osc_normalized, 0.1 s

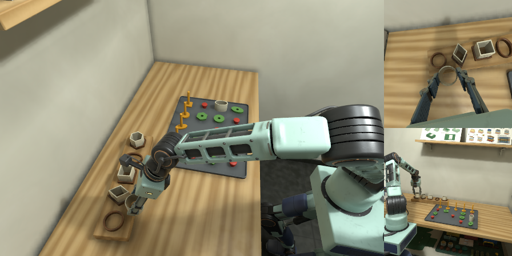R 688 164 937, 43 9 -90, 20 -98 0, 51. Base. Camera 454 461 1606, 13 -69 -71, -98 -20 1

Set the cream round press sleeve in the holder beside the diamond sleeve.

[0.037, 0.057, -0.012, -0.002, 0.001, 0.007, 0.40, 0.000, 0.000, 0.000]
